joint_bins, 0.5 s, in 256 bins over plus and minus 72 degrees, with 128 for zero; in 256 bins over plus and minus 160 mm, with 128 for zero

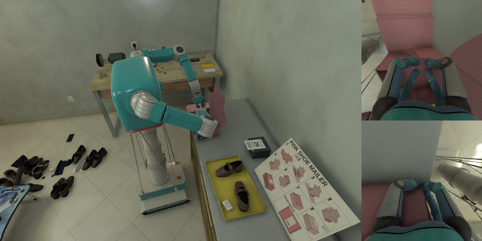R joints 61 30 -93 94 69 -73 -54, 343 -130 838, -11 -10 -99, -71 71 0, 9, tips 0 -15 122, 6 0 122, 0 8 122, -12 0 122. L joints 82 31 -100 99 66 -62 -46, 439 88 936, 23 -1 -97, 74 65 17, 19, tips 0 17 122, 15 0 121, 0 -16 121, -15 0 121. Torso joints 581. Base. Camera 53 -998 1842, 14 73 -67, 97 -25 -6

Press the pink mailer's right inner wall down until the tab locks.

128 128 128 128 128 128 128 0 128 128 128 128 128 128 128 128 128 128 128 128 128 128 128 127 128 128 127 48 128 134 131 138 128 133 128 118 133 118 128 133 128 128 128 128
